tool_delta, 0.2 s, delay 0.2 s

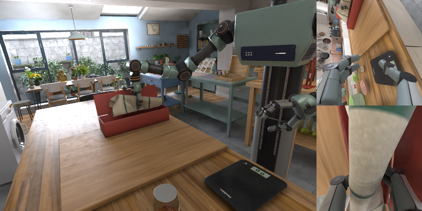R -142 324 1000, 0 100 0, -49 0 87, 6, tips 0 -11 142, 12 11 145, -12 14 146. L 376 277 580, -83 52 20, 53 85 -2, 44, tips 0 31 146, 12 -30 147, -12 -30 147. Base. Camera 463, -2 31 95, 100 6 0

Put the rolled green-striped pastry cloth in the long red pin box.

R522502529500500491494t500512495i500488495m500485494 L499500500t500500500i500500500m500500500 B500500500
